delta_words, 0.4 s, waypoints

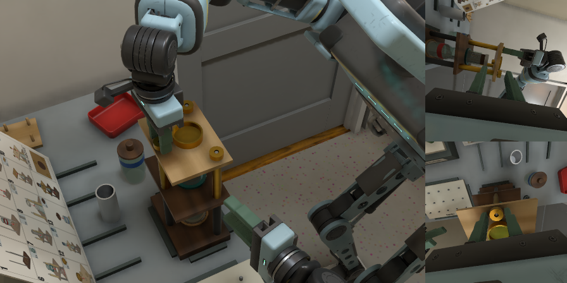R -102 765 672, 0 100 0, -50 0 87, 33. L 26 801 538, -64 0 77, 0 -100 1, 36. Camera 1066, -1 75 66, 100 1 0

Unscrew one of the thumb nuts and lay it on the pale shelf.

R down 5 cw 48 close 14 L right 0
